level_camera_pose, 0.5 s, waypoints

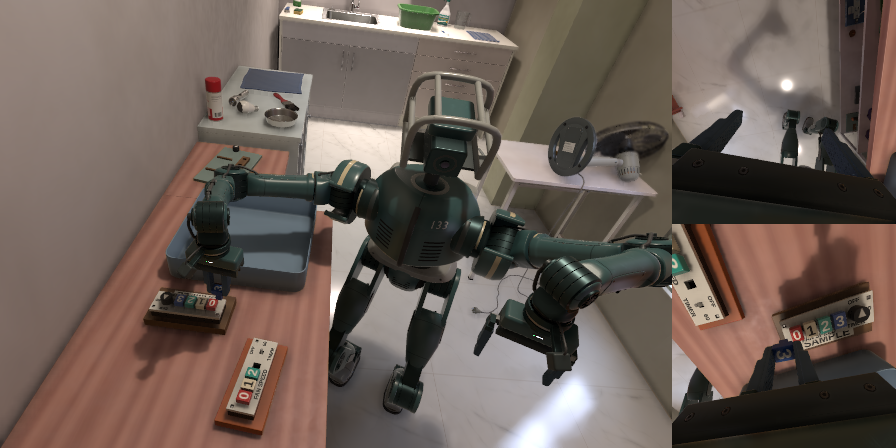R -191 697 603, 0 100 0, -98 0 18, 26. L 386 585 387, 0 100 0, -91 0 42, 110. Base. Camera 1630, 7 62 78, 99 -12 0
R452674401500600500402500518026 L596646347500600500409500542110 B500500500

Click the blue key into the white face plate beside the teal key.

R477678369500600499401500517016
